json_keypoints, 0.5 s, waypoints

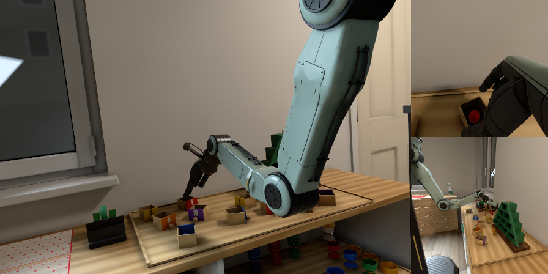R 499 -535 81, 53 3 -84, 9 -100 2, 51, tips 19 8 149, 19 104 150, 8 52 89, -13 49 80. Base. Camera 256 514 391, 15 -98 -10, -99 -14 -10
{"arm": {"points": [435.1, -538.8, 181.9, 496.1, -499.5, 79.9, 502.3, -570.4, 81.2], "thumb": [19.4, 7.9, 148.8], "index": [19.4, 103.9, 150.3], "middle": [8.1, 52.5, 89.5], "ring": [-13.4, 48.5, 79.6]}, "base": [0.0, 0.0, 0.000]}

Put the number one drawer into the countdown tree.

{"arm": {"points": [427.2, -495.3, 170.6, 506.7, -494.4, 74.0, 476.2, -558.3, 74.3], "thumb": [19.5, 7.1, 148.8], "index": [19.3, 103.8, 150.4], "middle": [8.1, 52.0, 89.5], "ring": [-13.0, 48.1, 79.7]}, "base": [-0.2, 0.0, 0.000]}
